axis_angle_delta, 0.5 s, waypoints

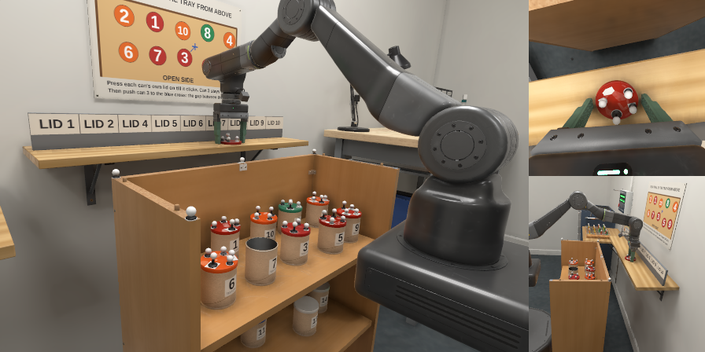R 762 -99 272, 0 0 -100, 14 99 0, 88. Base. Camera -37 589 390, 66 -72 -22, -73 -68 4

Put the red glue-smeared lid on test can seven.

position: -0.1 0.0 0.0; rotation: 0.16 -0.04 0.99 0.5; gripper: 6.8
base: 0.0 0.0 -0.1
